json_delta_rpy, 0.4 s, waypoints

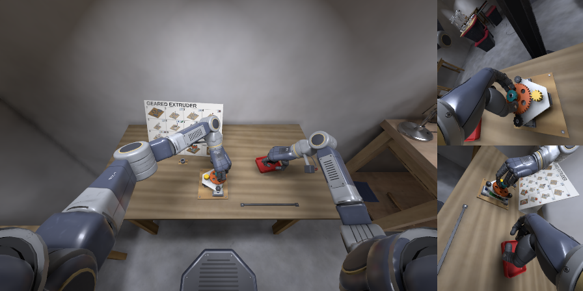R 486 -249 125, 0 1 -100, 34 94 1, 11, tips 17 29 107, 18 65 108, 6 44 74, -10 40 66, -21 39 59. L 468 2 101, 0 0 -100, 91 41 0, 30, tips 15 -24 124, 23 -68 125, 6 -69 125, -10 -40 66, -22 -39 60. Base. Head 0 50. Camera 112 -2 734, 64 0 -77, 0 -100 0

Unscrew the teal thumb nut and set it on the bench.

{"right": {"position": {"x": -0.1, "y": 0.2, "z": 0.1}, "rotation": {"roll": -0.1, "pitch": 0.0, "yaw": 0.0}, "thumb": {"thumb_x": 0.0, "thumb_y": -0.2, "thumb_z": 0.1}, "index": {"index_x": -0.7, "index_y": -0.2, "index_z": 0.2}, "middle": {"middle_x": -0.1, "middle_y": -0.1, "middle_z": -0.6}, "ring": {"ring_x": -0.1, "ring_y": 0.2, "ring_z": -0.1}, "little": {"little_x": -0.2, "little_y": 0.1, "little_z": -0.5}}, "left": {"position": {"x": -1.0, "y": 0.3, "z": 0.0}, "rotation": {"roll": 0.2, "pitch": 0.2, "yaw": 9.5}, "grip": 0.24, "thumb": {"thumb_x": 0.0, "thumb_y": -0.3, "thumb_z": 0.0}, "index": {"index_x": 0.0, "index_y": 7.6, "index_z": 0.1}, "middle": {"middle_x": 0.0, "middle_y": 4.2, "middle_z": 0.2}, "ring": {"ring_x": -0.1, "ring_y": -0.5, "ring_z": -0.5}, "little": {"little_x": 0.5, "little_y": -0.3, "little_z": 0.1}}, "base": {"forward": -0.1, "left": -0.2, "turn_left": 0.0}}
